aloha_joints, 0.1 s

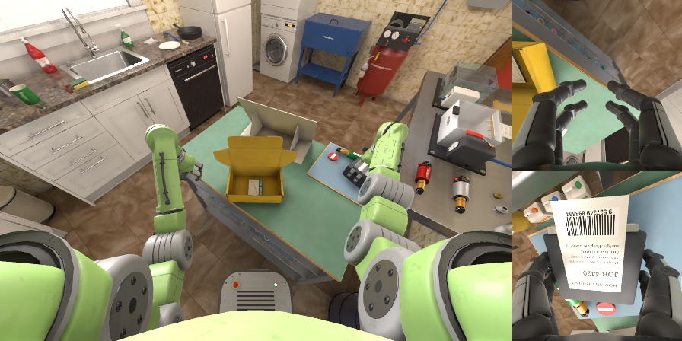R joints 31 39 30 24 145 103 -7, 599 -529 882, 8 -11 -99, -54 83 -14, 126, tips 18 -74 147, 18 74 146, -18 74 147, -18 -74 146. L joints 11 -18 74 64 59 -144 -44, 509 271 967, 17 0 -98, 1 100 0, 30, tips 18 23 146, 18 -23 147, -18 -23 146, -18 23 147. Torso joints 727. Base. Head 0 54. Camera 107 -1 1564, 58 0 -81, 0 -100 0
[0.191, -0.308, 1.294, 1.122, 1.026, -2.509, -0.764, 0.24, 0.018, 0.023, 0.146, 0.018, -0.023, 0.147, -0.018, -0.023, 0.146, -0.018, 0.023, 0.147, 0.546, 0.683, 0.520, 0.411, 2.524, 1.794, -0.116, 1.00, 0.018, -0.074, 0.147, 0.018, 0.074, 0.146, -0.018, 0.074, 0.147, -0.018, -0.074, 0.146, 0.727, 0.000, 0.000, 0.000, 0.001, 0.949]

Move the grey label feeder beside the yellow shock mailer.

[0.191, -0.308, 1.294, 1.122, 1.026, -2.509, -0.764, 0.23, 0.018, 0.022, 0.146, 0.018, -0.023, 0.147, -0.018, -0.023, 0.146, -0.018, 0.023, 0.147, 0.546, 0.681, 0.522, 0.413, 2.524, 1.795, -0.117, 0.99, 0.018, -0.074, 0.147, 0.018, 0.065, 0.146, -0.018, 0.066, 0.147, -0.018, -0.065, 0.146, 0.727, 0.000, 0.000, 0.000, 0.001, 0.949]
